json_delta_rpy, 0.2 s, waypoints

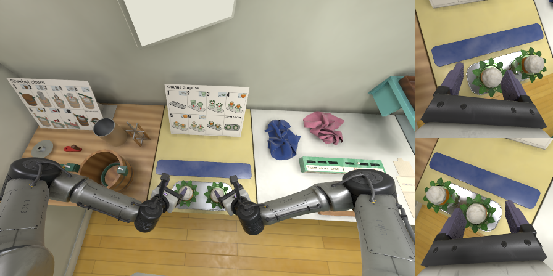R 301 -68 184, 54 38 -75, 57 -82 0, 78. L 291 148 183, 62 -26 -74, -38 -92 0, 74. Base. Head 5 66. Camera 219 6 884, 40 4 -91, 9 -100 0

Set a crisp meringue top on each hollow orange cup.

{"right": {"position": {"x": 7.5, "y": -26.4, "z": -2.0}, "rotation": {"roll": 0.0, "pitch": -0.1, "yaw": 0.0}, "grip": 0.95}, "left": {"position": {"x": 5.5, "y": 27.6, "z": -2.0}, "rotation": {"roll": 0.0, "pitch": -0.1, "yaw": 0.0}, "grip": 0.96}, "base": {"forward": 0.0, "left": -0.1, "turn_left": 0.0}, "head": {"pan": -0.1, "tilt": 0.0}}
